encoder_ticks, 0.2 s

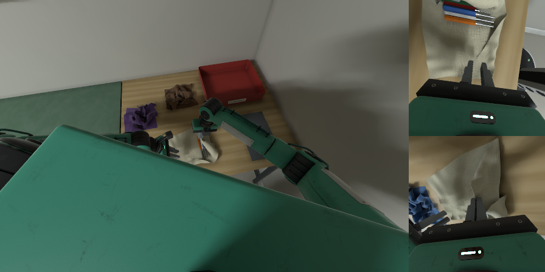R joints 43 0 -74 79 50 -84 41, 464 154 76, -10 19 -98, 48 -85 -21, 2. L joints 2 65 -54 122 41 -36 -6, 343 238 53, 26 -46 -85, -87 -50 0, 18. Torso joints 788. Base. Head 18 62. Camera 115 22 779, 44 14 -88, 31 -95 0
2539,2051,1204,2949,2619,1093,2515,2,2072,2786,1437,3438,2512,1635,1978,18,788,0,0,2048,2253,2754

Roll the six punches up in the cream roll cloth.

2548,2026,1175,2934,2583,1067,2547,1,2093,2791,1430,3418,2551,1645,1949,23,788,0,0,2048,2252,2754
